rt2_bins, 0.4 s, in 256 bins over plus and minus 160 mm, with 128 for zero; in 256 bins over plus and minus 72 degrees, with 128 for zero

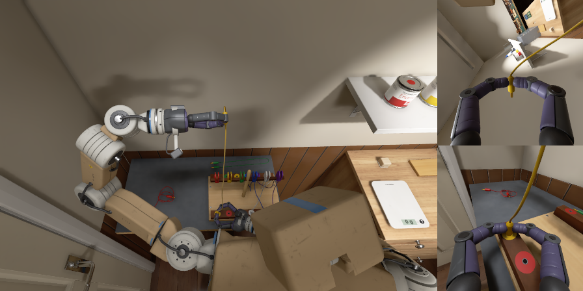R 234 239 56, 26 93 -27, 96 -27 1, 5, tips 0 -12 128, 0 10 130. L 273 212 616, 25 -96 -9, 47 20 -86, 4, tips 0 12 129, 0 -9 130. Base. Camera -75 182 1012, 57 9 -82, 15 -99 0

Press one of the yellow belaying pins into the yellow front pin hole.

0 128 128 132 128 128 128 255 128 128 128 128 128 128 128 128 128 128 128 128 255 128 128 128 128 128 128 128 128 128
